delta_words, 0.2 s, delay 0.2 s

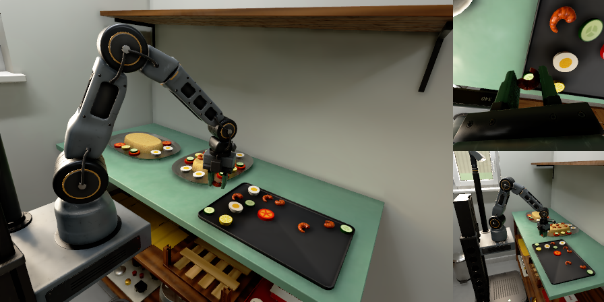R 5 408 729, 0 100 -1, 97 0 -23, 33. Base. Camera 495, 3 38 93, 100 -8 0

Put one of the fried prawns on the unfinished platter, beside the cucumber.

R left 78 away 90 ccw 10 close 1 B500500500
